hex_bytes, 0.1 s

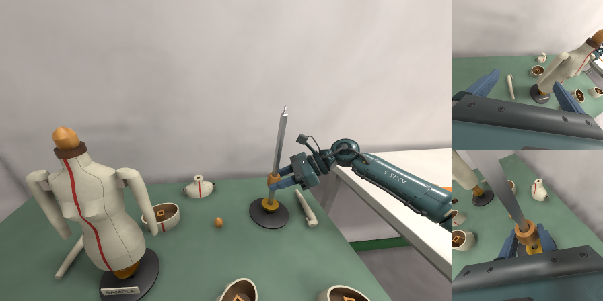R 145 351 433, -81 57 14, 16 -2 99, 39. L -439 192 168, 37 44 82, 92 -8 -37, 110. Base. Head -6 29. Camera 1214, 0 48 87, 100 0 0

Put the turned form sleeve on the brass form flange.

73380E88E800800800BF8800800800800800800000800800800800800
